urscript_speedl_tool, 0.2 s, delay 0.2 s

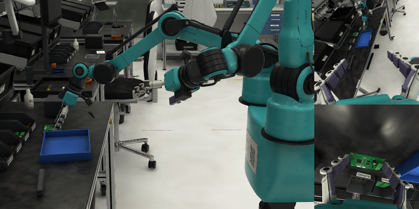R -410 630 1804, -45 89 -6, 13 0 -99, 98. L -13 367 1287, -58 53 63, 81 30 50, 116. Camera 643, 0 29 96, 100 0 0

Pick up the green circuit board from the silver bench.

speedl(in_tool([-0.021, 0.011, -0.044, -0.04, 0.01, -0.11]), a=5) # right
rq_move(68) # right
speedl(in_tool([0.022, -0.035, 0.095, -0.18, -0.09, 0.17]), a=5) # left
rq_move(0) # left
